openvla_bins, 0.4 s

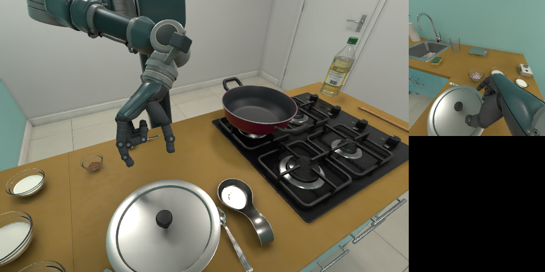R -106 33 401, 24 96 17, -89 29 -36, 43, tips 15 7 125, 14 86 125, 6 43 74, -10 40 66, -22 39 60. Camera 515, 2 -77 -64

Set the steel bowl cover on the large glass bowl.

126 121 130 127 128 128 115 128 128 128 128 128 128 128 128 128 128 128 128 128 128 128
